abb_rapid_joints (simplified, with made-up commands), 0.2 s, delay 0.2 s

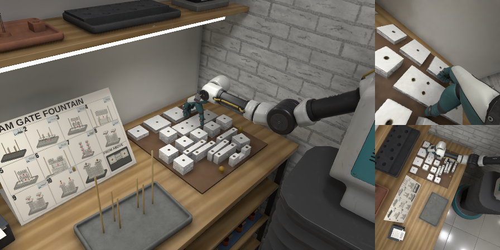R joints 46 1 45 -3 -54 6, 680 -253 852, 0 0 -100, 100 -10 0, 85, tips 15 -3 125, 21 97 125, 4 97 125, -12 98 122, -28 98 106. Torso joints 390. Base. Camera 31 666 1575, 49 -66 -56, -78 -63 6
MoveAbsJ [46.5,1.3,45.0,-2.5,-53.8,5.7], v10, fine, tool0;
g_MoveTo 84.9;
Set_thumb [15.1,-3.2,124.9];
Set_index [21.0,96.9,125.2];
Set_middle [4.1,96.6,125.2];
Set_ring [-12.4,97.7,121.6];
Set_little [-28.2,98.1,105.5];
Set_torso [390.0];
Set_base [0.0,0.0,0.0];

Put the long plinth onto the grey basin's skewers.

MoveAbsJ [47.4,1.3,38.4,-2.8,-47.9,6.0], v150, fine, tool0;
g_MoveTo 85.3;
Set_thumb [15.2,-3.5,124.9];
Set_index [20.9,97.5,125.1];
Set_middle [4.0,96.0,125.3];
Set_ring [-12.5,97.5,121.7];
